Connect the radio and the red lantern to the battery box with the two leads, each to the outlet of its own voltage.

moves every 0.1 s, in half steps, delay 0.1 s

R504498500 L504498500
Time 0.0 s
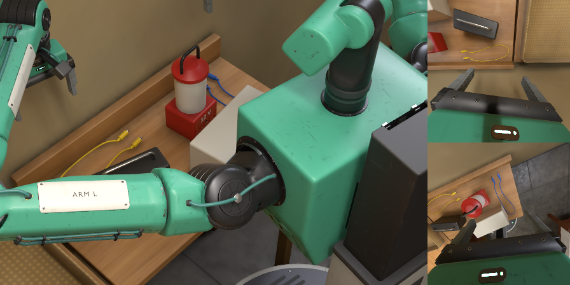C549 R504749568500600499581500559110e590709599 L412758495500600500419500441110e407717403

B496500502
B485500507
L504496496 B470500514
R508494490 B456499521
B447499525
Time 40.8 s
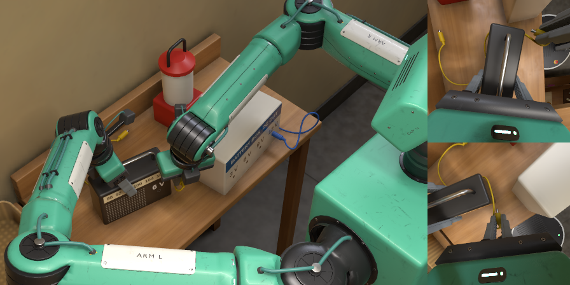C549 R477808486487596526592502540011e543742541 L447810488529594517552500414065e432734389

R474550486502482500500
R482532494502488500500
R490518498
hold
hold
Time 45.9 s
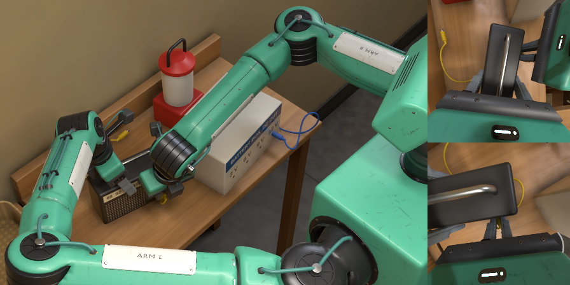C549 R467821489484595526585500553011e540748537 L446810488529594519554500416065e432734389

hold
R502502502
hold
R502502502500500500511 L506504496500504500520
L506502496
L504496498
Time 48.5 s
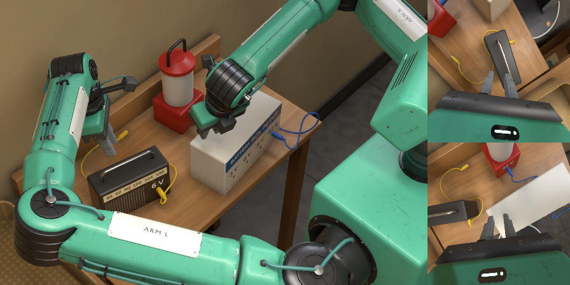C549 R494791511483595527585500553022e566730560 L441790495522598496497497400024e434725403

R568480586 L494512536500562516500
R564482586 L494516538502562516500
R564482586 L494518538504564516500
R564484586 L496520538506564514500e512504542
R564486586 L496522538508564512500
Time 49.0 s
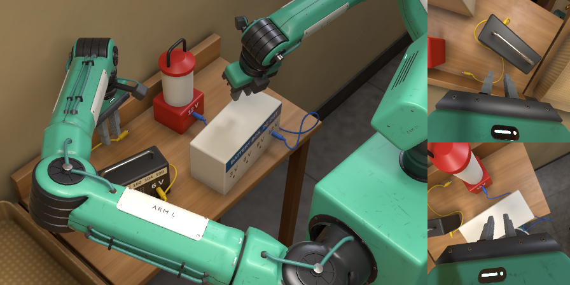C549 R512786534483595526585501553022e594728572 L439794505503599490442493419024e437726418

R564486584 L496524538510562512500
R556486576 L496526538510562512500
R548488564 L498524538512564510500e504516518
R534492544 L498526540514564508500e502516512
R520494526 L500526538514562506500
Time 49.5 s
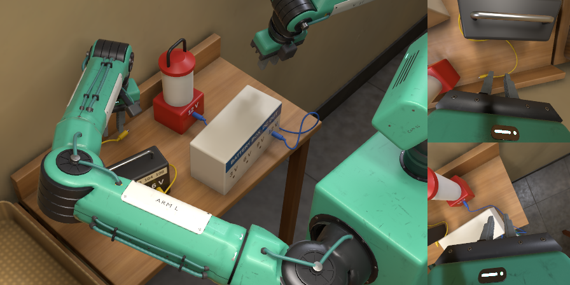C549 R527783555483595526585501553022e620730576 L438801516490599501407491464024e439728424

R510496512 L500526538516562504500
L502524540516564504500
L502524538516564502500e498532502
L506522538516562500500e500530508
L506518536516560498500
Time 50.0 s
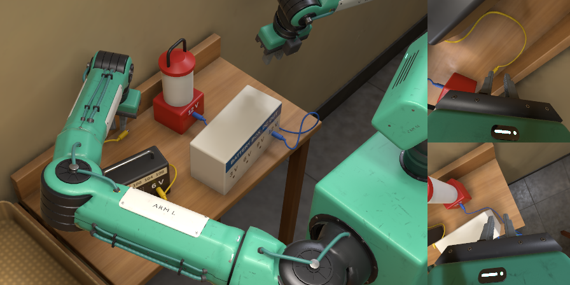C549 R528782557483595526585500553022e624731576 L438808527493598520403489521024e438736425

L508518534514560496500
L508514528512550496500
L506510522510540496500
L506506514508528496500
L504502506506518498500
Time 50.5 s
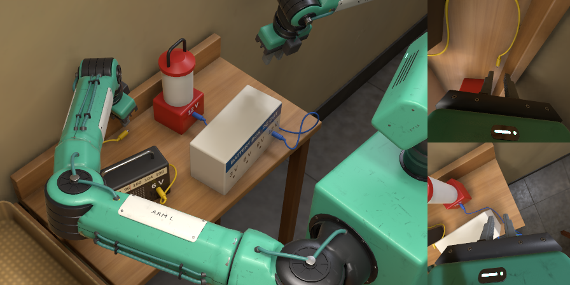C549 R528782557483595526585500553022e624730576 L439812535509595530422488561024e438745427

L502500502
hold
hold
hold
R500498498
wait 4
R500498496 L500498496
hold
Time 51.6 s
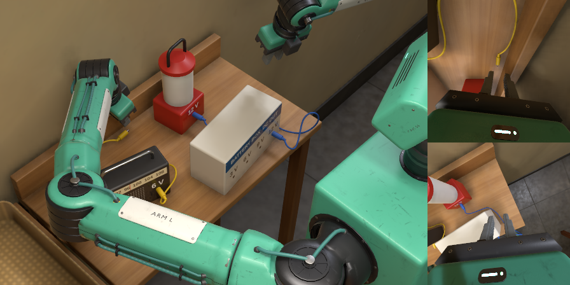C549 R528782557483595526585500553022e624730576 L439813536511594532425487565024e439747427

R500498496
hold
hold
L500508498
R500498498 L500522500500498500500
L502544502500496500500e506518514
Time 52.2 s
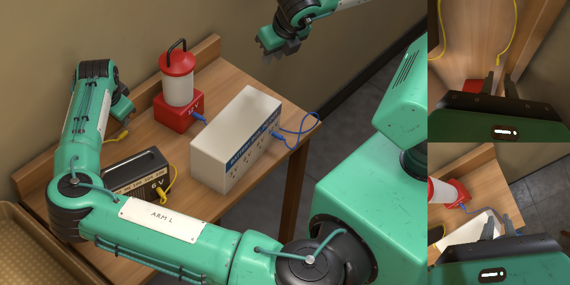C549 R528782557483595526585500553022e624730576 L439814536511594532425487565024e439747427

L502558502500496500500
L502556500
L502544498500498500500
L500530498
L500514498
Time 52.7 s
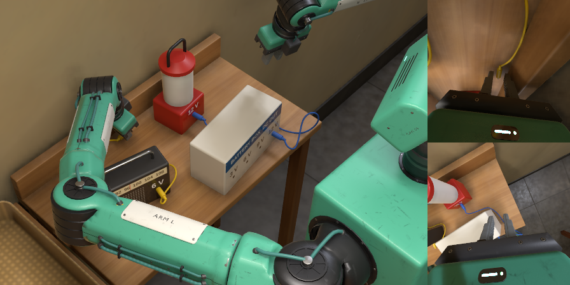C549 R528782557483595527585500553022e624731576 L439827537510594532423487563024e440753429

hold
hold
hold
hold
L500506498500500502475
hold
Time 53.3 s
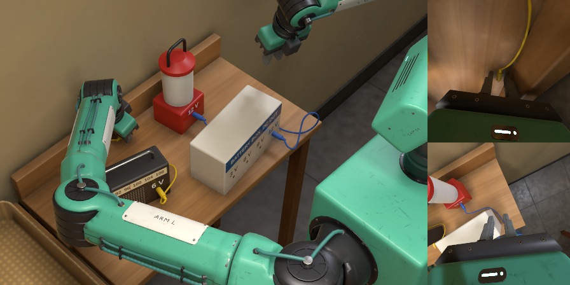C549 R528782557483595527585500553022e623731576 L439828536510594532423487563025e440754430

hold
hold
L498502500
L498496500502500500500
L500486500
L508470496500496500500
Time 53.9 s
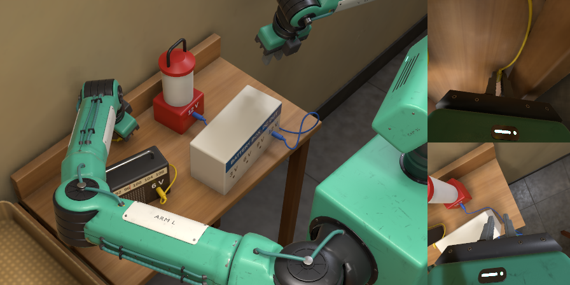C549 R528782557483595526585500553022e623731576 L439828536510594531423487563011e440754430

L518454490500490500500
L532446482500482500500
L544444476498476500500
L554444472498470500500e494448484
L560446466496464500500
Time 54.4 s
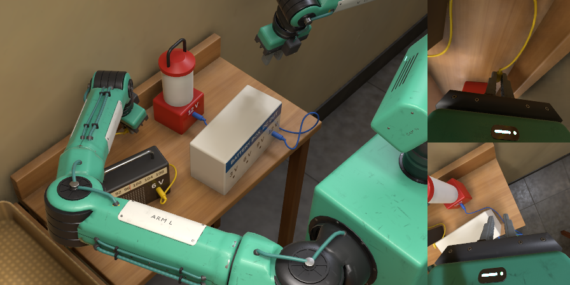C549 R528782557483595527585500553022e624731576 L445817534506594532416487553011e438747425

L562448460496462500500
L560452456498462498500
L554454448498462498500
L550458440496462498500
L548464432496462498500e498464476
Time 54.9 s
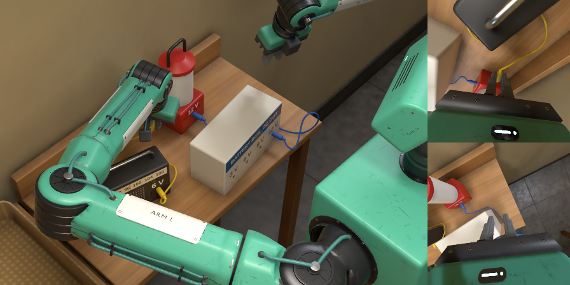C549 R528782557483595526585500553022e623731576 L461804523495595531403488521011e437734420

L546472424498462498500e498466472
L546480418498462498500
L550490416496462498500
L558502416496462498500
L564512420498464496500e500496494
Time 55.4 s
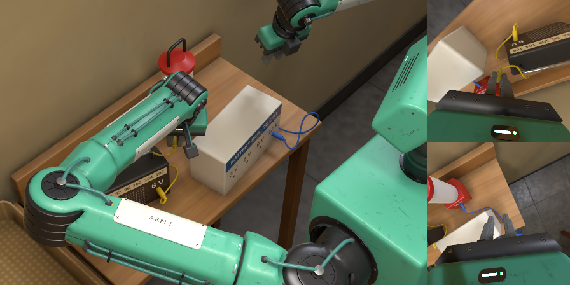C549 R528782557483595526585500553022e623731576 L474798503486596526401490486011e436726412

L572522430498464496500e504502516
L580528440498464496500e508510538
L586534456500464496500e514518560
L588538472502464496500e520522576
L586540496504464496500e530530594
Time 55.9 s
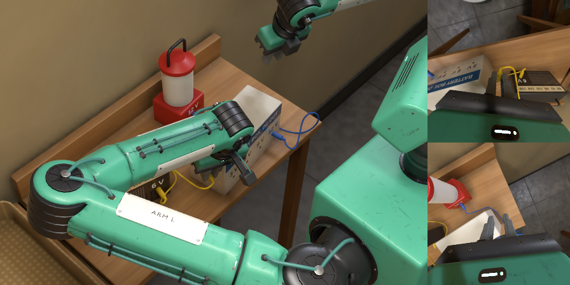C549 R528782557483595527585500553022e623731576 L494804486482596520411493454011e437727418

L584542520506464496500e542536606
L576542544506466498500
L564540560506466498500
L550532564508470500500
L540528558508476500500
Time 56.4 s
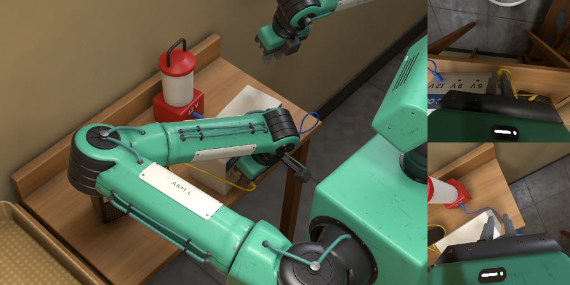C549 R528782557483595526585500553022e623731576 L515815494478596517431497428011e448736445

L526518542506484500500
L514510526504490500500
L506504512
hold
hold
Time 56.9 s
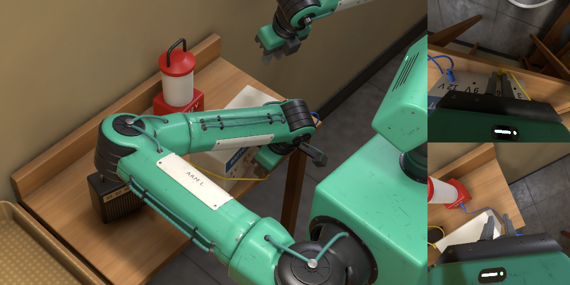C549 R528782557483595526585500553022e623731576 L521820505475595518442499419011e456742456

L500498498
hold
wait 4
L494498506
L488496512e500492498
L488496510
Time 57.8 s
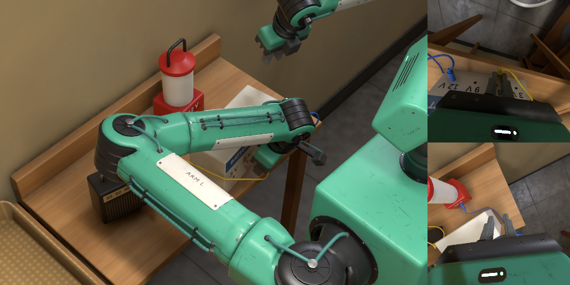C549 R528782557483595526585500553022e623731576 L520820506475595518442500419011e456742455

L490498504
L492498502
L494498502
L494498504
L492498504
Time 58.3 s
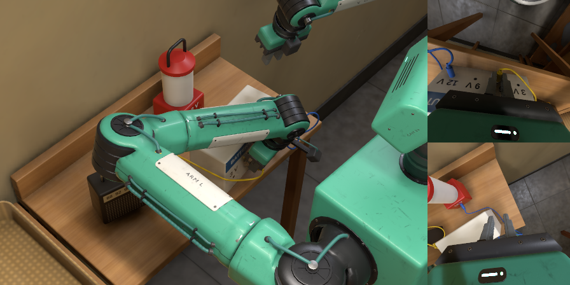C549 R528782557483595526585500553022e623731576 L518820508475595517442499419011e455741455

L490498506
L486498510
L484498512
L482498514
L482498512
